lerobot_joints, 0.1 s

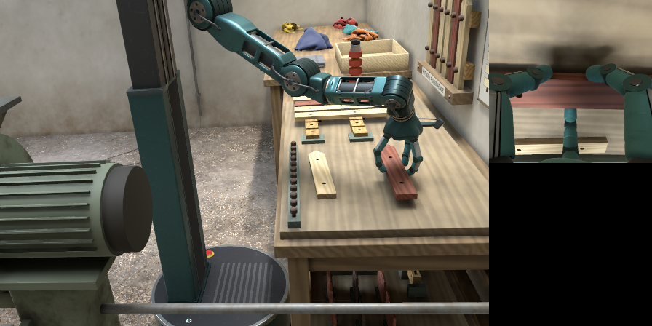R joints 30 53 41 40 -94 92, 598 -212 826, 0 0 -100, -47 -88 0, 57, tips 0 -34 152, 26 15 152, -40 23 152. Torso joints 616. Base. Camera 347 -1400 1401, -13 90 -42, 99 11 -9
{"j1.pos": 29.5, "j2.pos": 52.9, "j3.pos": 41.4, "j4.pos": 40.2, "j5.pos": -94.1, "j6.pos": 91.7, "grip.pos": 38, "thumb_x.pos": 0.0, "thumb_y.pos": -33.9, "thumb_z.pos": 151.6, "index_x.pos": 26.4, "index_y.pos": 15.2, "index_z.pos": 151.7, "middle_x.pos": -39.7, "middle_y.pos": 22.9, "middle_z.pos": 152.5, "t1.pos": 615.6, "forward.pos": 0.0, "left.pos": 0.0, "turn_left.pos": 0.0}

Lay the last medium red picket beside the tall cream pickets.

{"j1.pos": 29.5, "j2.pos": 53.0, "j3.pos": 41.5, "j4.pos": 40.2, "j5.pos": -94.3, "j6.pos": 91.8, "grip.pos": 28, "thumb_x.pos": 0.0, "thumb_y.pos": -30.1, "thumb_z.pos": 150.6, "index_x.pos": 17.7, "index_y.pos": 10.6, "index_z.pos": 148.7, "middle_x.pos": -26.0, "middle_y.pos": 15.1, "middle_z.pos": 149.6, "t1.pos": 641.5, "forward.pos": 0.0, "left.pos": 0.0, "turn_left.pos": 0.0}
